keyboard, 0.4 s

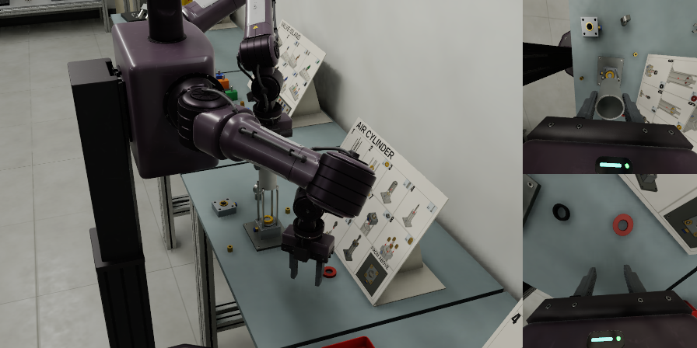R 104 926 1068, 0 100 0, 90 0 -44, 50. L 14 744 1281, 0 100 0, 95 0 33, 45. Base. Camera 966, 0 52 86, 100 0 0

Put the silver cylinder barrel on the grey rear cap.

L> d1 f61 x10
